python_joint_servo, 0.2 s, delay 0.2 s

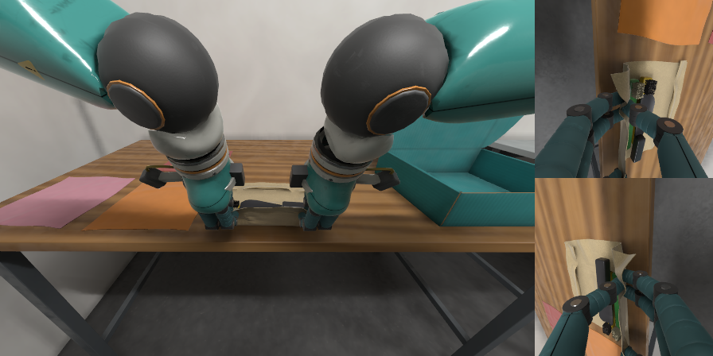R joints 76 43 -80 117 44 -83 -86, 453 -75 861, 48 0 -88, -88 0 -48, 0, tips 0 -6 146, 12 2 147, -12 4 147. L joints 91 43 -96 116 -130 72 104, 454 72 861, 47 0 -88, 88 -1 47, 0, tips 0 5 146, 12 -4 147, -12 -3 147. Torso joints 483. Base. Head 0 28. Camera 199 0 1067, 88 0 -47, 0 -100 0
right.servo_j([1.322, 0.752, -1.392, 2.043, 0.761, -1.452, -1.494])
right.gripper.move(0.000)
right.move_thumb(0.000, -0.006, 0.146)
right.move_index(0.012, 0.002, 0.147)
right.move_middle(-0.012, 0.004, 0.147)
left.servo_j([1.582, 0.756, -1.678, 2.027, -2.271, 1.250, 1.807])
left.gripper.move(0.000)
left.move_thumb(0.000, 0.005, 0.146)
left.move_index(0.012, -0.004, 0.147)
left.move_middle(-0.012, -0.003, 0.147)
torso.move(0.483)
base.move(0.000, 0.000, 0.000)
head.move(0.001, 0.488)

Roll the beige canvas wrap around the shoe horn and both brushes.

right.servo_j([1.368, 0.741, -1.333, 1.871, 1.018, -1.404, -1.676])
right.move_thumb(0.000, 0.019, 0.131)
right.move_index(0.012, -0.019, 0.136)
right.move_middle(-0.012, -0.016, 0.136)
left.servo_j([1.610, 0.753, -1.628, 1.847, -1.977, 1.179, 1.556])
left.move_thumb(0.000, -0.021, 0.130)
left.move_index(0.012, 0.016, 0.137)
left.move_middle(-0.012, 0.016, 0.137)
